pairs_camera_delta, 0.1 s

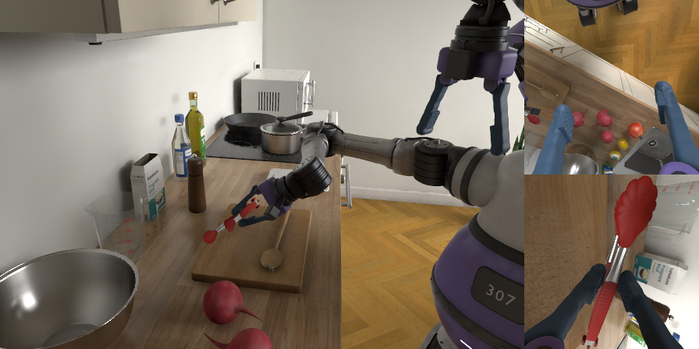R -51 101 980, -78 47 41, -52 -85 0, 17. L 289 -57 582, -1 92 38, 57 32 -76, 100. Camera 566, 1 -92 -38

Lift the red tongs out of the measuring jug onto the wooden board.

R: position x=+4 y=+20 z=+9 rotation rx=+3.5 ry=+0.0 rz=-1.1 grip=-16 | L: position x=+0 y=+0 z=+0
